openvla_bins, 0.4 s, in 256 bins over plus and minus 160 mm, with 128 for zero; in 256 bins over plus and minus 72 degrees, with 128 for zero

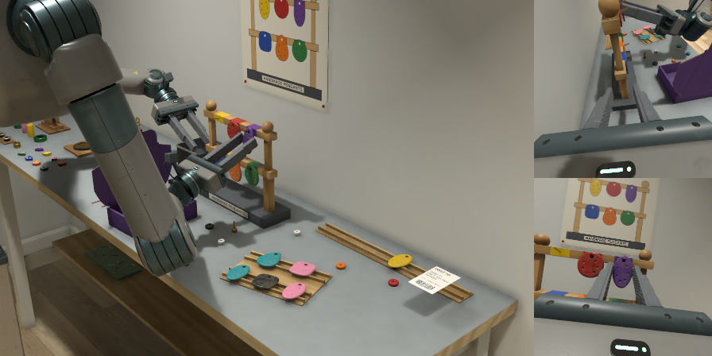R -53 -91 1762, 71 -57 41, 64 29 -71, 41. L -186 -96 1990, 57 71 -41, -76 27 -59, 42. Base. Camera 826, -2 -92 -40

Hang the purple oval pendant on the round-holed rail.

128 128 128 128 128 127 111 128 128 128 128 128 128 84 128 128 128
